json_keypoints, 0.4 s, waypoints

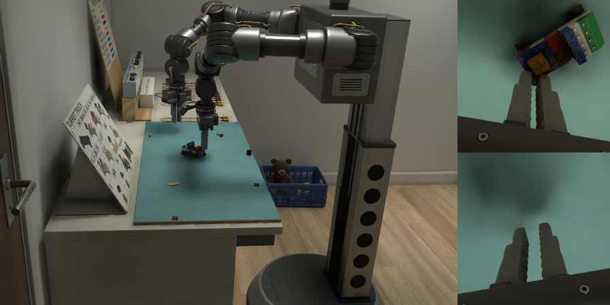R 565 -274 69, 0 0 -100, -83 -56 0, 14. L 474 -10 57, 0 0 -100, 3 -100 0, 7. Base. Camera 610 1609 668, -13 -92 -36, -99 12 4
{"right": {"points": [564.8, -273.9, 189.0, 579.0, -264.3, 69.0, 550.9, -283.0, 69.0]}, "left": {"points": [474.5, -9.9, 177.3, 474.7, -23.3, 57.3, 474.0, 3.8, 57.3]}, "base": [0.0, 0.0, 0.000]}

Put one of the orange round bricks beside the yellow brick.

{"right": {"points": [565.0, -273.8, 189.1, 579.2, -264.2, 69.1, 551.1, -282.9, 69.0]}, "left": {"points": [474.8, -10.1, 174.5, 474.9, -20.0, 54.5, 474.4, 0.1, 54.6]}}
